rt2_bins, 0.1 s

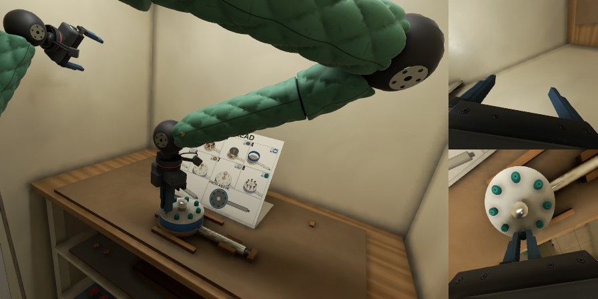R 376 -385 89, 0 0 -100, -74 -68 0, 14. L 664 -45 470, 93 -31 -22, 0 58 -82, 110. Base. Camera -244 -488 486, 95 -6 -32, -2 -99 12

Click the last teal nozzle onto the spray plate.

0 128 128 127 128 128 128 255 128 128 128 128 128 128 0 128 128 128
